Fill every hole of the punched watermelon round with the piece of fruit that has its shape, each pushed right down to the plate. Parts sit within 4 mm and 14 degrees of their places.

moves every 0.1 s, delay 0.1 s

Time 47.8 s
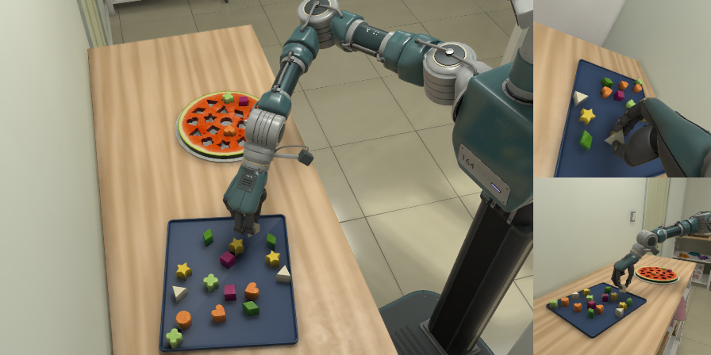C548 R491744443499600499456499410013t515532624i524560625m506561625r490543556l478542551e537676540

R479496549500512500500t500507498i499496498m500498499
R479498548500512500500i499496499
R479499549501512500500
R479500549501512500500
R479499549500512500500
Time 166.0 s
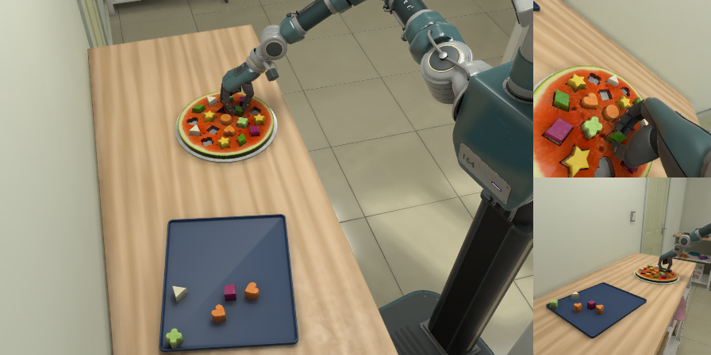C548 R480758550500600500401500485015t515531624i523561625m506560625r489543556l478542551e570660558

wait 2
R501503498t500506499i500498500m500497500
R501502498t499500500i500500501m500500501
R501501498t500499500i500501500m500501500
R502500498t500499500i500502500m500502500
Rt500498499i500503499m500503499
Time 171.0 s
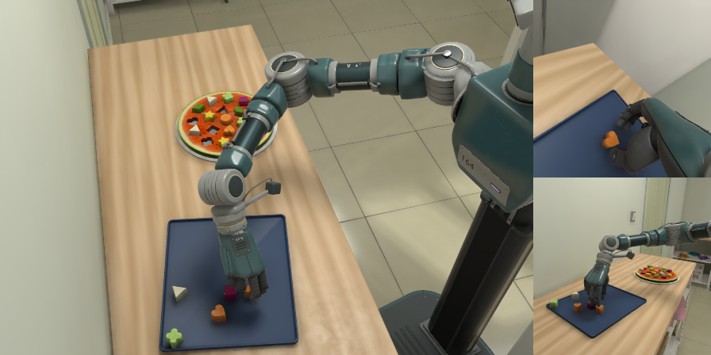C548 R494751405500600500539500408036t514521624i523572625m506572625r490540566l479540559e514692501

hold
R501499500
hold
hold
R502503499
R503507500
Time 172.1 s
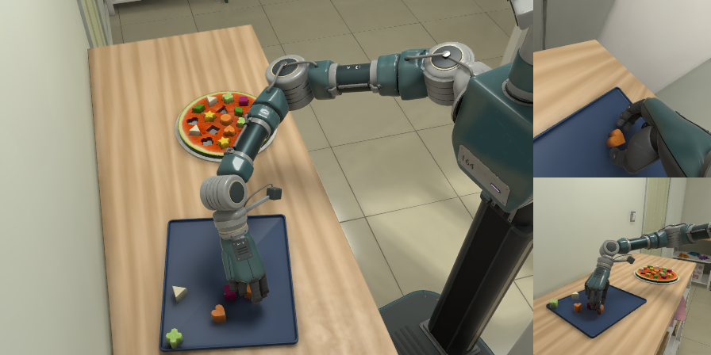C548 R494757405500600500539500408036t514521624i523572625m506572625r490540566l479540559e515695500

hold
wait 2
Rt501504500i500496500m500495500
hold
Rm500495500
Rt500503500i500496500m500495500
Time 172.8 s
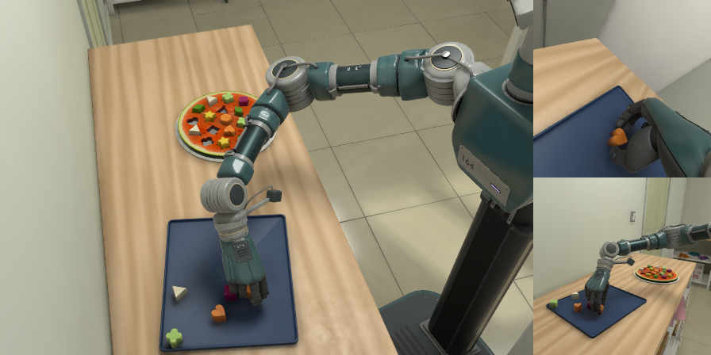C548 R494758405500600500539500408029t515525624i523569625m506568625r490540566l479540559e515695500

Ri500496500m500495500
Rm500495500
Rt500501500i500501500m500499499
Rt501506499i500499500m500499499r500500499l500500499
Rt501510498i500497499m500497498r500500497l500500497
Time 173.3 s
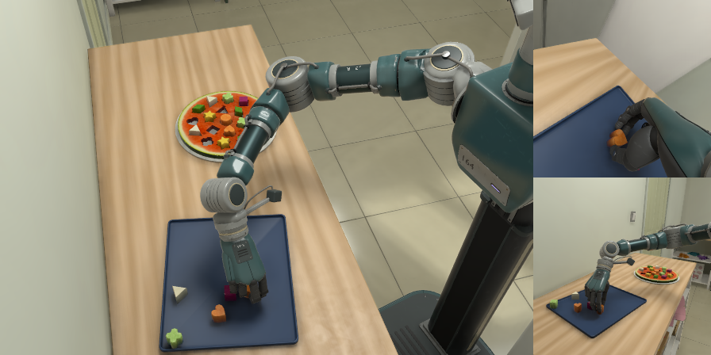C548 R494758405500600500539500408026t515525624i524567625m506564625r490540566l479540559e515695500

Rt501511498i499496499m500496498
Ri499494499m500494498r500500497
Rm500494498r500500497l501501498
Rt500509498l501501498
Rt500510498r500500497l501501498
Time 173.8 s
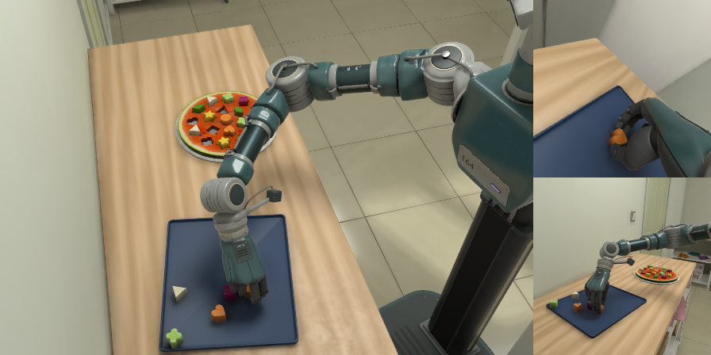C548 R494758405500600500539500408022t515527624i523566625m506564625r490540562l479540556e515695500

R502496500r500501497l500500498
R502490500
R501480503499501501500r500501497l500500498
R501470510500502501500
R502469524500506500500
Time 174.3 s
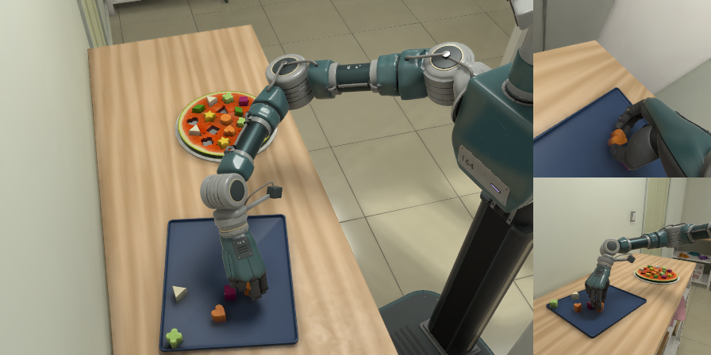C548 R494752406499600499538499408022t515527624i523565625m506564625r490541558l478541553e515692504

R502478539500512500500r500501499l500501499e513484540
R502488549500516500500e521483550
R501494551500518500500
R501497550500519499500t501510497r500501499
R501499549500520499500
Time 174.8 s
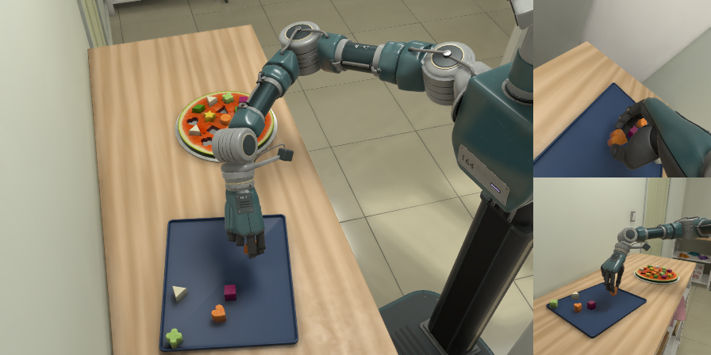C548 R494743429499600499514499401022t515527624i523565625m506564625r490542557l478542551e527684528

R501499550500520500500
R502500551501519500500
R502500551501519500500
R501500550500519500500
R501499550500519500500
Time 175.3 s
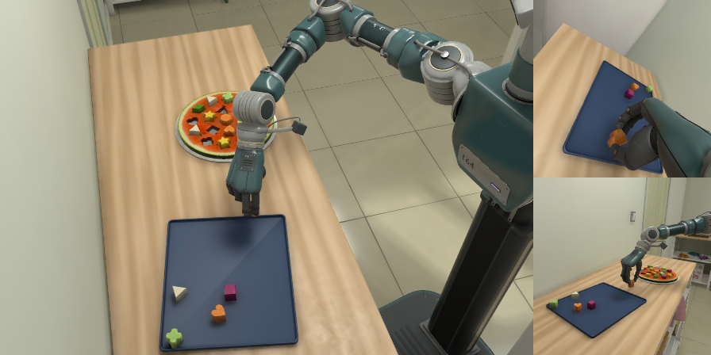C548 R494743457499600499478499402022t515527624i523565625m506564625r490542556l478542551e546674547

R501499550500519500500
R501500550500519500500
R501500550501519500500
R501499549501519500500e534483513
R502499549500519500500
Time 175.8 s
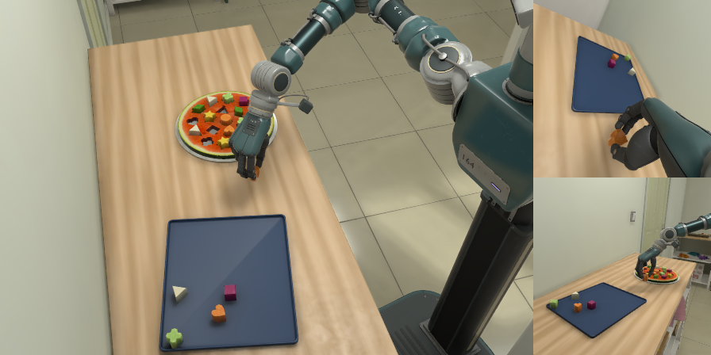C548 R493743484499600500445499416022t515527624i523565625m506564625r490542556l478542551e564663556

R501499550500520500500
R501500551500520500500
R501500550500519500500
R501499550501519500500
R501499549501519500500
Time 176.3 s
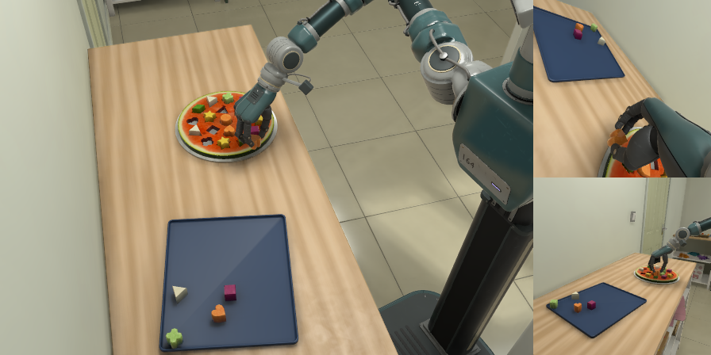C548 R493744508499600499421499438022t515527624i523565625m506564625r490542556l478542551e576656558

R500500549500519500500
R500501550500519500500
R500502550500520500500
R501504547501518500500
R501506544501514500500
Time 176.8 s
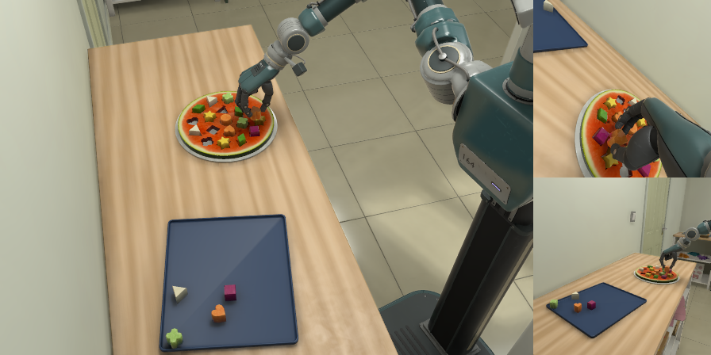C548 R493744539500600499404499473022t515527624i523565625m506564625r490542556l478542551e584650558

R500509534500510500500
R500511521
R500509509
R500503502501500500500
hold
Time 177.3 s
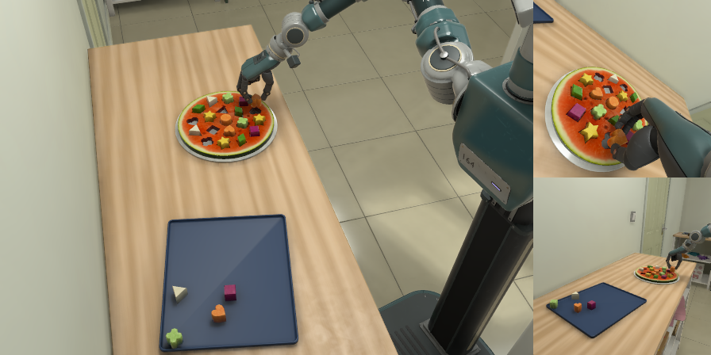C548 R492749552500600499401500485022t515527624i523565625m506564625r490542556l478542551e585653559

R501499498
hold
hold
hold
R500499497
hold
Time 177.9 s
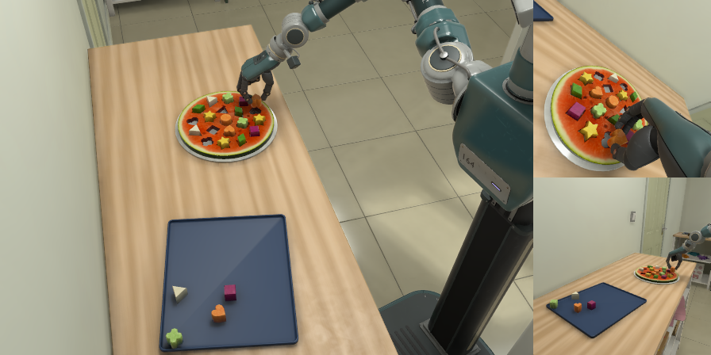C548 R493749552500600500401500485022t515527624i523565625m506564625r490542556l478542551e585653559

Rt502510498i500495498m499495499r500501500
hold
hold
R499503498500502500500
R498506498499503500500
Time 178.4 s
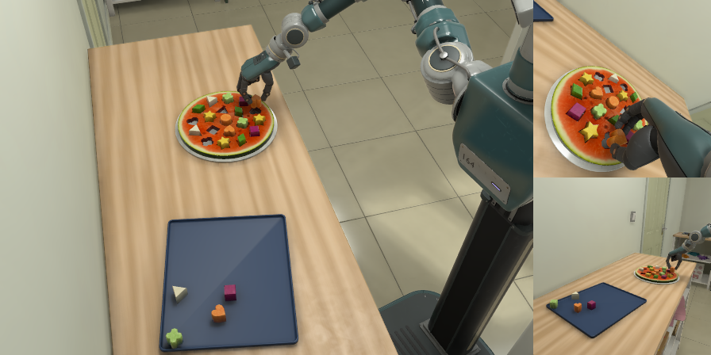C548 R492750552500600500401500486022t516527624i524565625m506563625r490543556l478542551e584652559

R498508498
R499509498500501500500
R500510498
R500510498
R501509498
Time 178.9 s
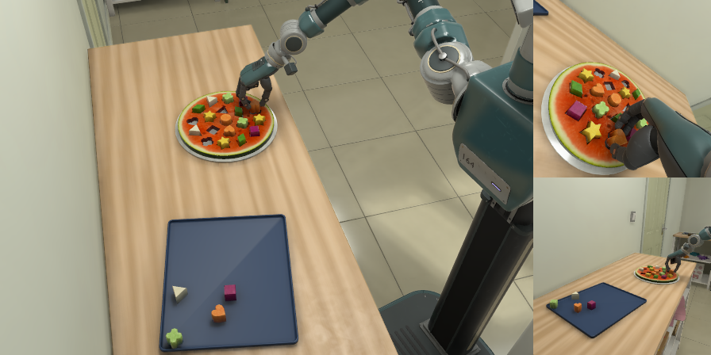C548 R492755552500600499401500488022t516527624i524565625m506563625r490543556l478542551e580654559

R501508498
R500509498
R500509498
Rt500511497m500497499
hold
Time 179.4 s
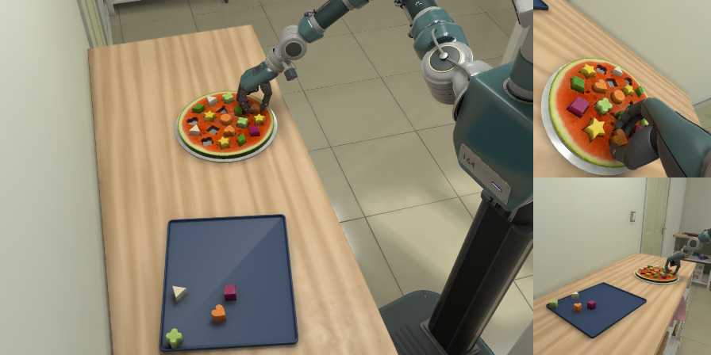C548 R492758552500600499401499488022t516527624i524565625m506563625r490543556l478542551e579655559

hold
R500503498500500499500t500505499i499498500m500498500
R500502498t500500501i500499500m500499500
R501501498t500499500i500501500m500501500
R501500498t500499500i500502500m500502500
Rt500499500i500503500m500503500
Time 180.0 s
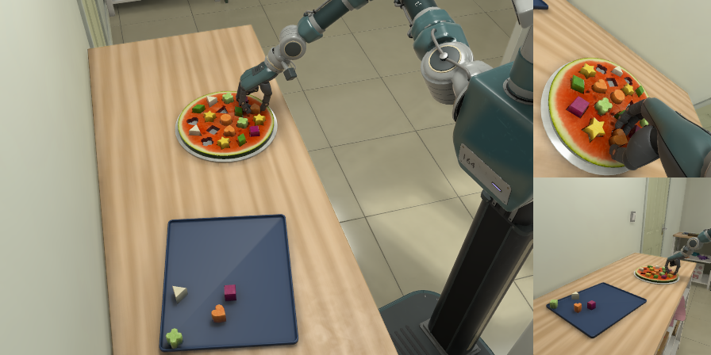C548 R492758552500600499401500488025t516525624i524567625m506564625r490543556l478542551e579656559

R501499497t500499500
Rt500499500
R501498498i500499500
R501492498i500499500m500501500r500499501l500500501
R501485496i500501500m500504500r500497503
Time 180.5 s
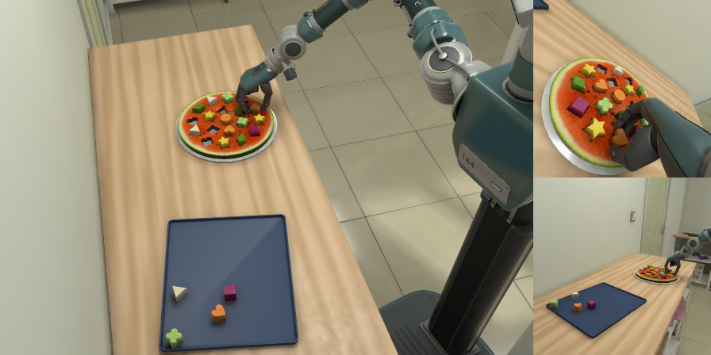C548 R492757552500600499401500488028t516524624i524568625m506566625r490543556l478542551e579655559

R500479487t499500500r500497504l501498505
R498476476501500500500r500499506l500499503
R497481464m501501500r500500504e490479493
R497489457r500499503l501498503e494495498
R497495451r500500502l501498503e498513503
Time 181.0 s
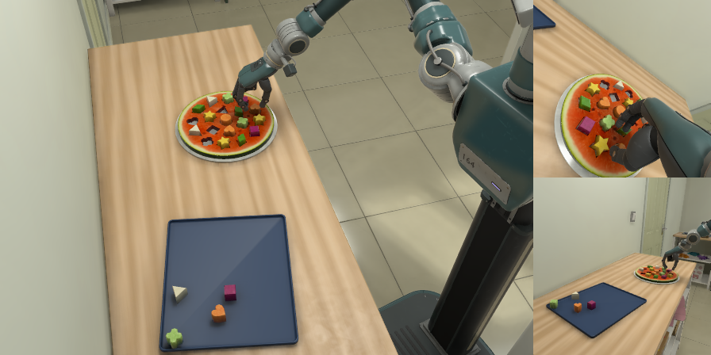C548 R491747538501600500401501487031t515524624i524569625m506570625r490540563l478540556e578646557

R497497447500501501500r500500502e497522505
R497498445r500500502l500500502
R496499443r500500502
R496501443500501500500
R497501443
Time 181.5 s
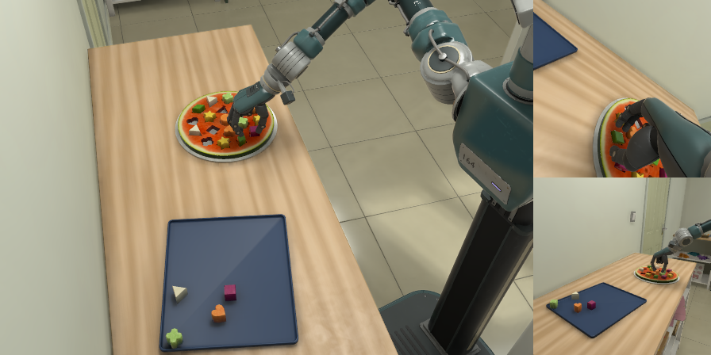C548 R489746509500600500401500488031t515524624i524569625m507570625r490540566l479539559e572658558

R497500444
R497500444
R497500444
R497500444
R497500444
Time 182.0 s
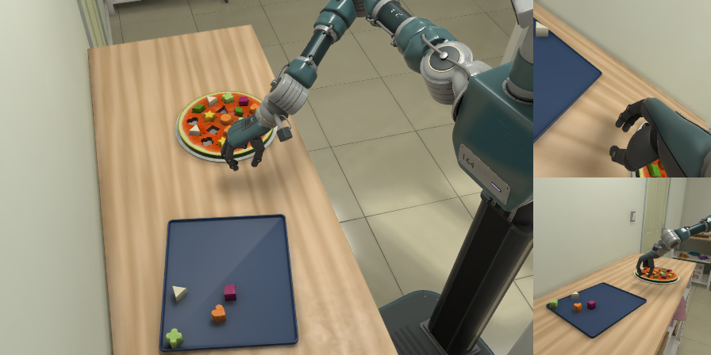C548 R487746480500600499401500489031t515524624i524569625m507570625r490540566l479539559e552670551

R497499444
R497499444
R497499444e461520465
R497500444500501500500
R497499444
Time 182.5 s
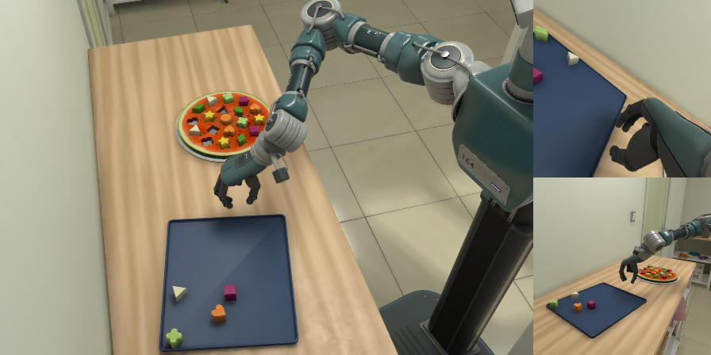C548 R485746450500600499401500489031t515524624i524569625m507570625r490540566l479539559e531682533

R498500444
R498500444499500501500
R498500444
R497501445e479511449
R497503448e483509451
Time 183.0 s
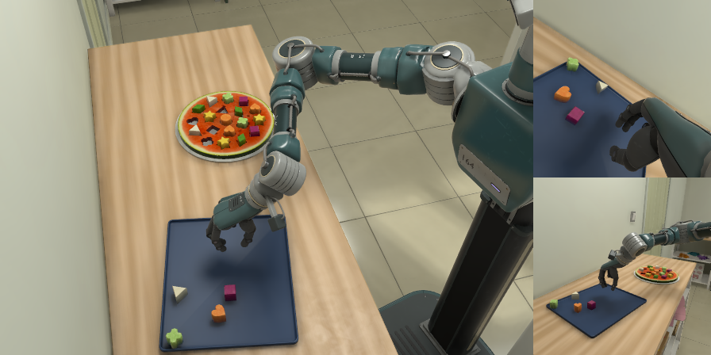C548 R483747420500600499401500490031t515524624i524569625m507570625r490540566l479539559e517691507

R498506453e488509455
R499507464e493508465
R500508478
R501507489
hold
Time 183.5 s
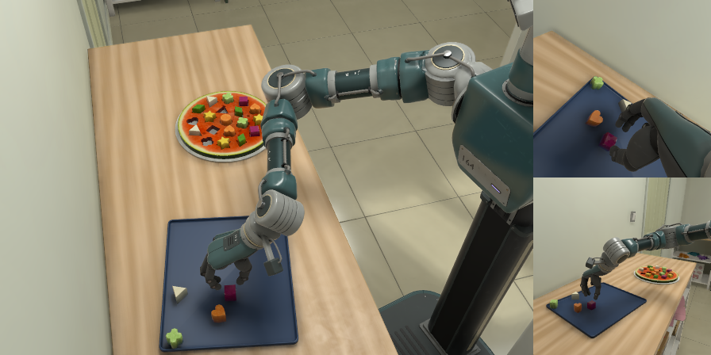C548 R482751403500600499401500490031t515524624i524569625m507570625r490540566l479539559e513695491

hold
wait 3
R502500501
hold
hold
hold
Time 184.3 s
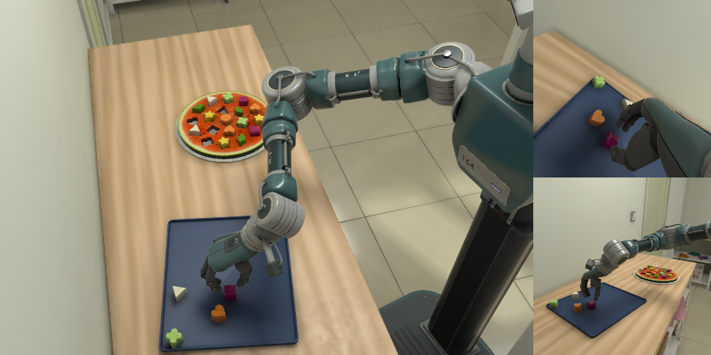C548 R482751404499600499401499490031t515524624i524569625m507570625r490540566l479539559e513695491

R502503499
R502506499501500500500
R502510500
R501512500
R501512500
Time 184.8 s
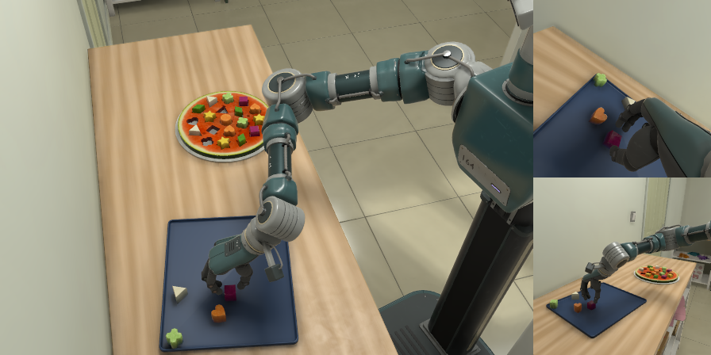C548 R482755404500600500401500490031t515524624i524569625m507570625r490540566l479539559e514697491

R502509499
R502505500
R501501500
hold
hold
Rt500502500i500499500m500497500
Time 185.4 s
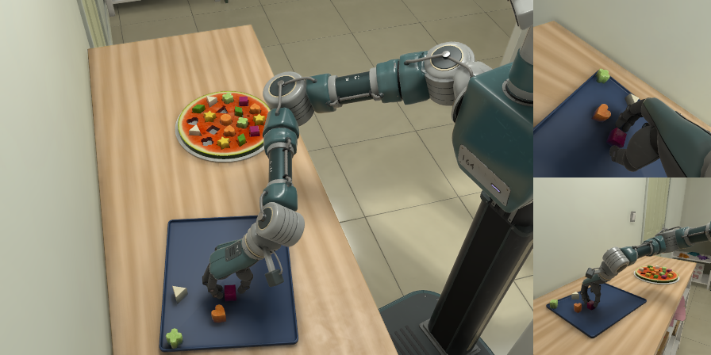C548 R482758404500600499401500490031t515524624i524569625m507570625r490540566l479539559e514698491

Rt500504500i500496500m500495500
Rt500504500m500495500
Rt500504500i500496500m500495500
Rt500504500i500496500m500495500
Rt500499500m500499500
Rt500501500i499501500m500499499
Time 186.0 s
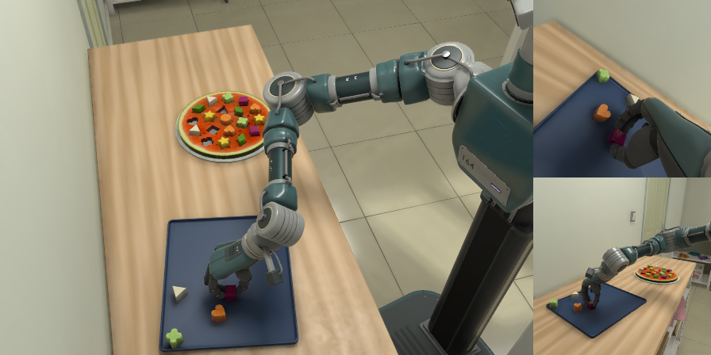C548 R482757404500600499401500490022t515528625i524564625m507564626r490540566l479539559e514698491

Rt500506499i499500500m499497499r500500499
Rt501511497i499498499m499495498r500500497l500501498
Rt501512497i499495499m499494498l501501497
Rr500500497
Ri499494499m500493498r500500497l501501498
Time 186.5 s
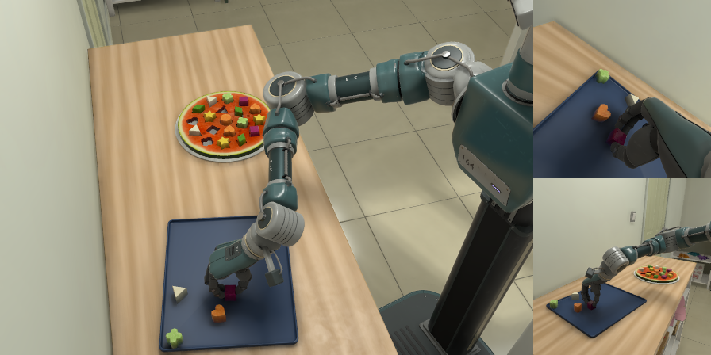C548 R482757404500600499401500490019t516530624i523565625m506563625r491540563l479539557e514698491

Rl500500498
Rr500500497l500500498
R501498500t500511497r500500497l500500498
R501493500
R501486500r499501498l500501498
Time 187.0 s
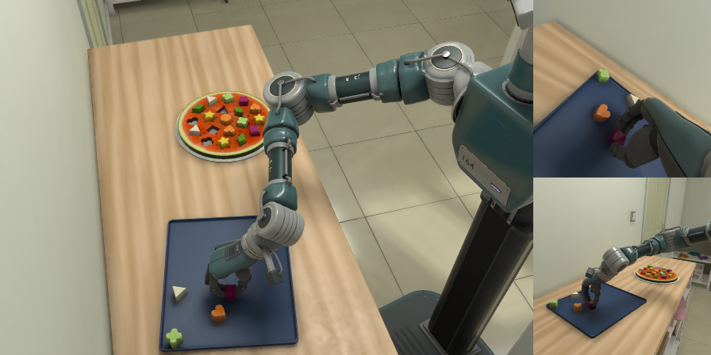C548 R482756404500600499401500490019t515529624i523564625m506563626r491540559l479540554e514698491

R501476504e497487506
R500469512500499500500
R498473529500496500500r500501498l500501498
R496482545500492500500
R494489553500490500500
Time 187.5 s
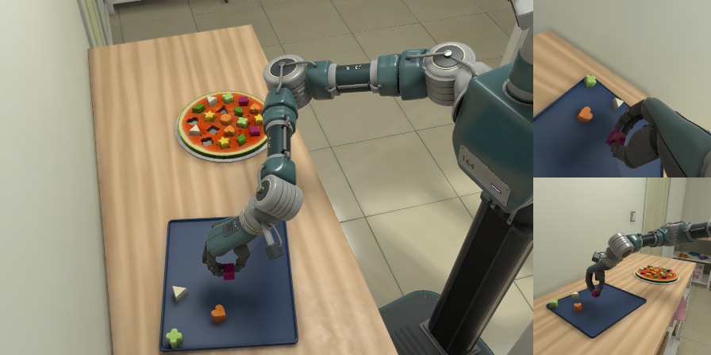C548 R481744415499600499401499484019t515529624i523564625m506563626r490541556l478542551e515691504

R494494554500489500500t500510497r500502499e521481555
R494497553500489500500
R494498553501489500500
R494499553501489500500
R494499553500489500500
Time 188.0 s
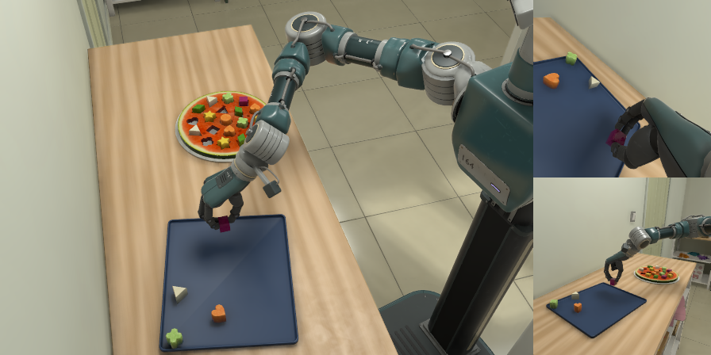C548 R476743444499600500407499464019t515529624i523564625m506563626r490543556l478542551e529682531

R494500554500489499500
R493499554500489500500
R494499553500489500500
R494499553500489500500
R494499553500489500500
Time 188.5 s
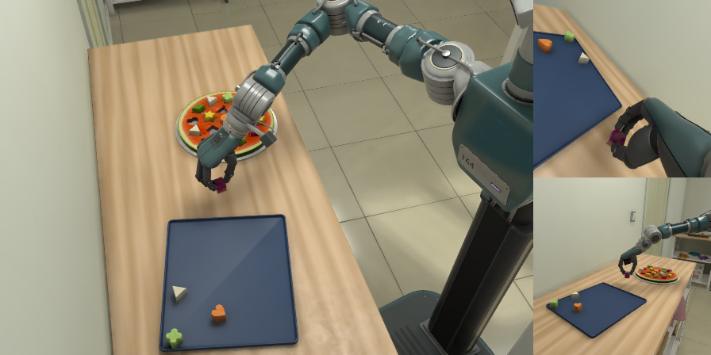C548 R472743473500600500416500446019t515529624i523564625m506563626r490543556l478542551e546673547

R494499553500489500500
R494499553500488500500
R494499553500488500500
R494499553500488500500
R495499552501488500500
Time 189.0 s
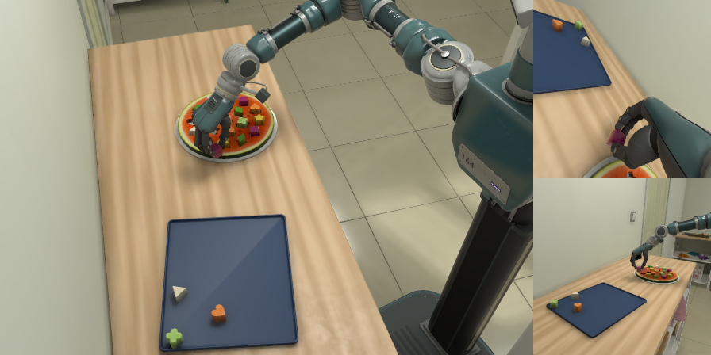C548 R467743503500600500428500431019t515529624i523564625m506563626r490543556l478542551e555668553

R495500552501488500500
R495502551500489501500t499510498m500495498
R495505546500491501500
R495508538500493500500
R497510525500496500500
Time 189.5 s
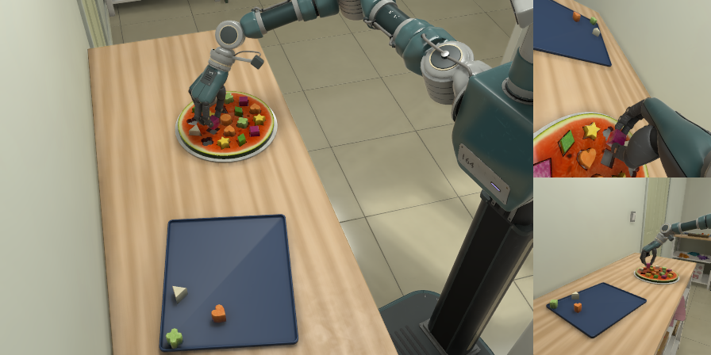C548 R464746529500600500441500419019t514529624i523563625m506563626r490543556l478542551e554670552

R499510513
R502506505
R502501501
hold
hold
hold
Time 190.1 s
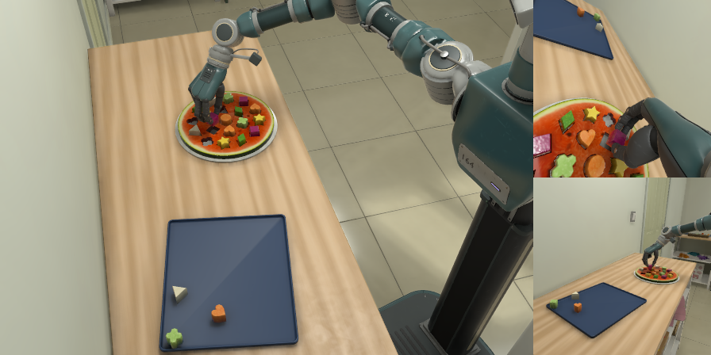C548 R463749532500600501442500419019t514529624i523563625m506563626r490543556l478542551e552671551

hold
R501498498
hold
Rt501511497
R502499499500499500500
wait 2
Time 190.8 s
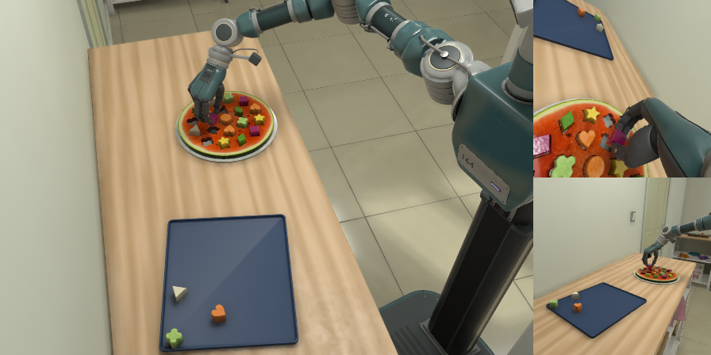C548 R463749532500600501443500418019t514529624i523563625m506563626r490543556l478542551e552671551

R501502499500499500500
R501506498500497500500
R501509498
R502511499501499501500
R502510500
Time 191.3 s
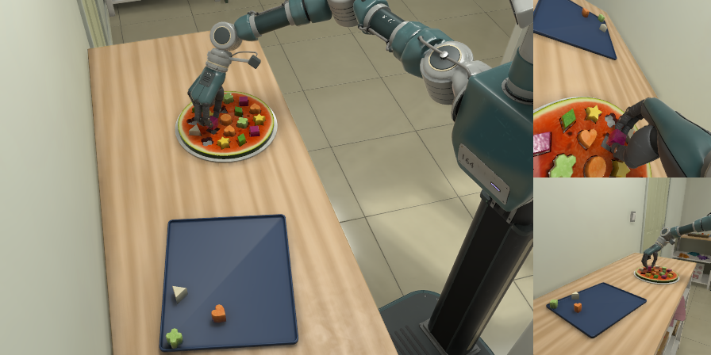C548 R463752532500600501445501417019t514529624i523563625m506563626r490543556l478542551e550672550

R502510499
R501509499
R501509499
R501508499
R502507499
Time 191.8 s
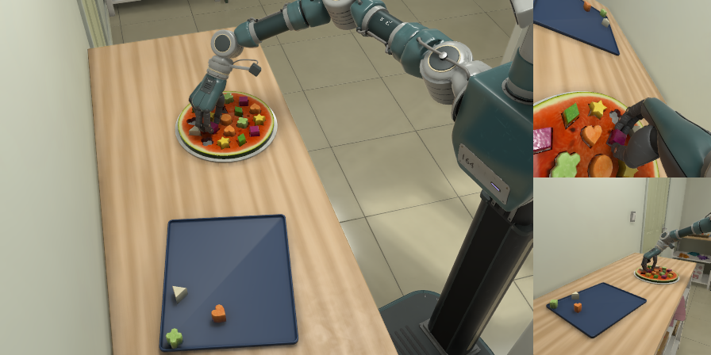C548 R463758532499600501445501417019t514529624i523563625m506563626r490543556l478542551e548674549

R502504500
Rt502510497
hold
hold
R502502499500499499500t501505499i500498499m500497499
R502501499t499500500i500500501m500500501
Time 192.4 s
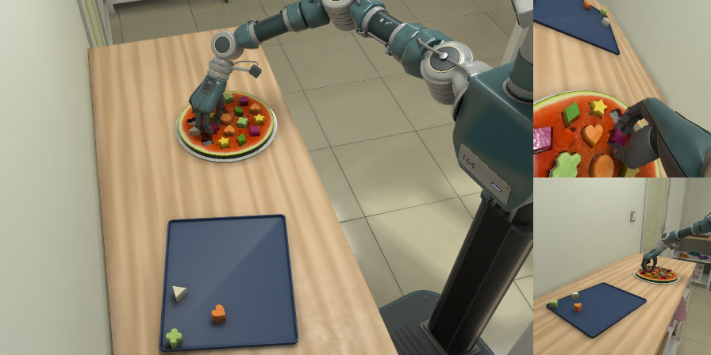C548 R463758532499600501445500417019t515529624i523563625m506563625r490543556l478542551e548674548

R502500499t500499500i500501500m500501500
R502499499t500499500i500502500m500502500
Rt500498500i500502499m500502499
Rt500498500i500503500m500503500
Rt500498500i500502500
R502497499t500499500m500503500r500499501l500499501
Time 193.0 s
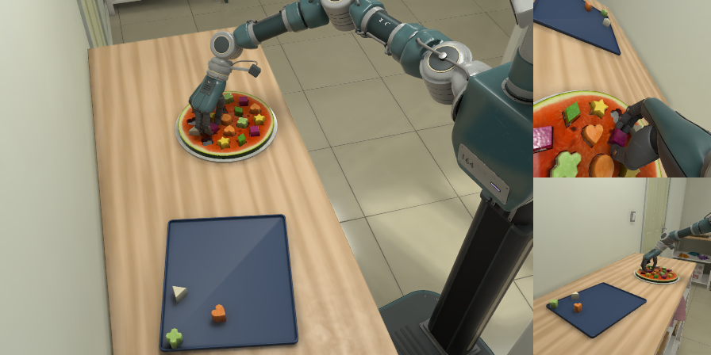C548 R463758532500600501446501416025t514526624i523567625m506566625r490543556l478542551e548674548

R502491499r500499502
R502485497m500501500r500499505l500499504
R501478487r500499504l500499504
R500475474500499500500t501500500i501501500r500499507l501499506
R498479459500497500500
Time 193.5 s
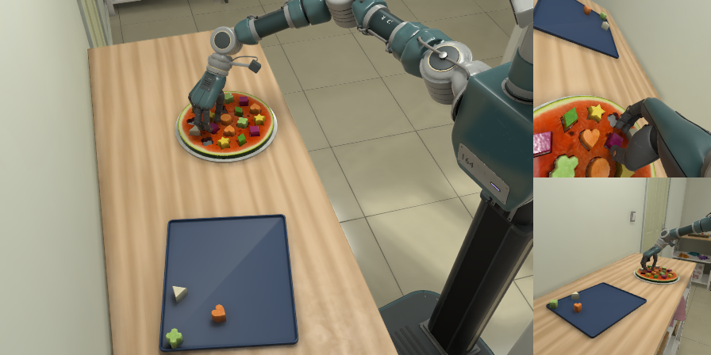C548 R463751528500600501446501416027t514525624i523567625m506568625r490541560l478540555e551671550

R498488448500495500500r500499505l501499504
R497494442500494500500l500500502
R497497442500494500500
R497499443500494500500e480506487
R497499443500495500500e478505485
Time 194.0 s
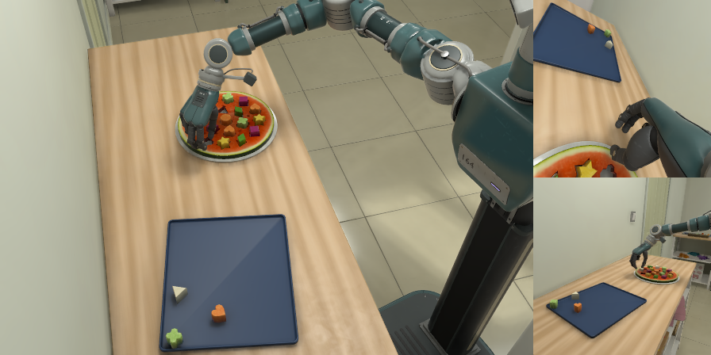C548 R461747500500600501454501411028t515525624i524568625m506568625r490540566l478539559e544674546

R497499442500495500500
R498499442500494500500
R498499442499494500500
R497499443499494500500
R497500443500495500500
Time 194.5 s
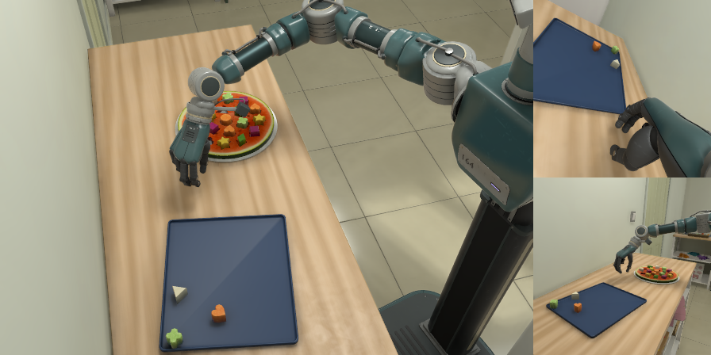C548 R459746470500600500463500407028t515525624i524568625m506568625r490540566l478539559e531678535

R497500443500495501500e474504469
R498499442500494501500
R497498443500494501500
R497500443500495500500
R497500443499495500500
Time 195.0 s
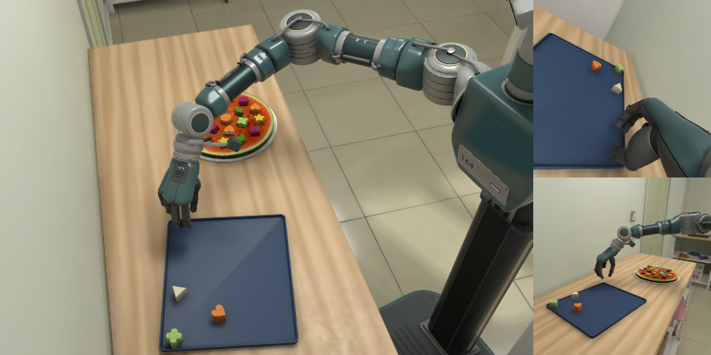C548 R457746439499600501473501404028t515525624i524568625m506568625r490540566l478539559e518681516

R498500442499494500500
R498502444500494500500e483505452
R498504448500495501500e486504453
R498505455500497501500
R499508470
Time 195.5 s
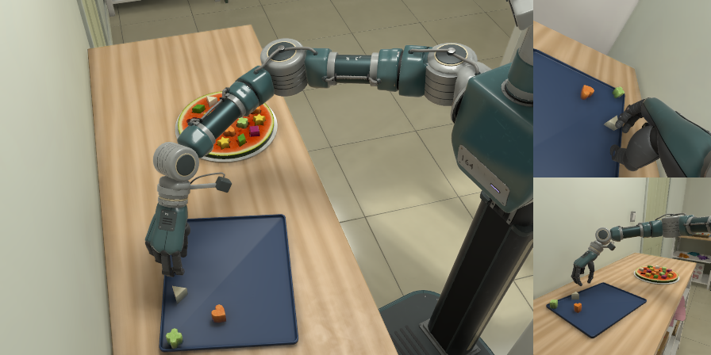C548 R455748410500600500483500401028t515525624i524568625m506568625r490540566l478539559e510683492

R500509483
R501505493499500501500
hold
hold
hold
